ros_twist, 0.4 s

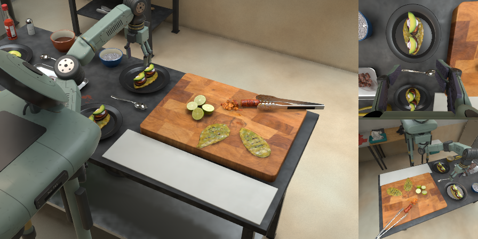R 817 97 173, 1 1 -100, -2 -100 -1, 81. Base. Camera -512 -810 1228, 67 36 -66, 48 -88 1

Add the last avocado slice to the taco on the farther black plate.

twist: {linear: {x: -0.003, y: -0.001, z: 0.002}, angular: {x: -0.01, y: 0.00, z: 0.00}}
gripper: {position: 0.081}
cmd_vel: {linear: {x: 0.000, y: 0.000}, angular: {z: 0.000}}
